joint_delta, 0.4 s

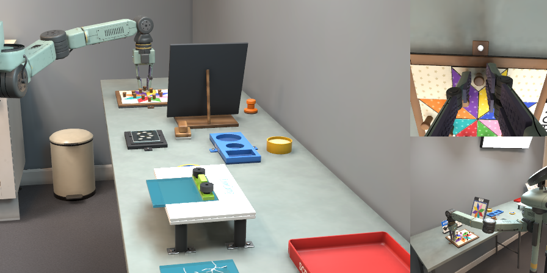R joints -70 99 87 56 84 97 -77, 723 434 36, 0 0 -100, 100 -1 0, 22. Torso joints 604. Base. Camera 391 -1992 589, 22 93 -30, 97 -23 1

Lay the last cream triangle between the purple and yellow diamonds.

R505529487486485528504500 B500500500
